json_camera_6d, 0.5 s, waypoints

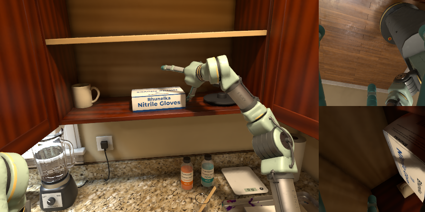R 96 -117 898, -36 -2 93, -73 63 -26, 142, tips 0 -93 140, 81 45 140, -80 47 140. L -225 329 380, 4 95 31, 65 -26 71, 142, tips 0 82 147, 71 -41 147, -71 -41 147. Camera 1683, -4 -95 -31
{"right": {"position": [0.096, -0.117, 0.898], "rotation": [0.584, 0.775, 0.242, -0.729, 0.632, -0.263], "gripper": 0.142, "thumb": [0.000, -0.093, 0.140], "index": [0.081, 0.045, 0.140], "middle": [-0.080, 0.047, 0.140]}, "left": {"position": [-0.225, 0.329, 0.380], "rotation": [-0.760, -0.173, 0.627, 0.649, -0.263, 0.714], "gripper": 0.142, "thumb": [0.000, 0.082, 0.147], "index": [0.071, -0.041, 0.147], "middle": [-0.071, -0.041, 0.147]}}

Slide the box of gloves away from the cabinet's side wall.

{"right": {"position": [0.032, -0.094, 0.837], "rotation": [0.582, 0.763, 0.283, -0.688, 0.647, -0.330], "gripper": 0.142, "thumb": [0.000, -0.093, 0.140], "index": [0.080, 0.047, 0.140], "middle": [-0.080, 0.047, 0.140]}, "left": {"position": [-0.225, 0.330, 0.379], "rotation": [-0.760, -0.174, 0.626, 0.649, -0.264, 0.714], "gripper": 0.142, "thumb": [0.000, 0.082, 0.147], "index": [0.071, -0.041, 0.147], "middle": [-0.071, -0.041, 0.147]}}
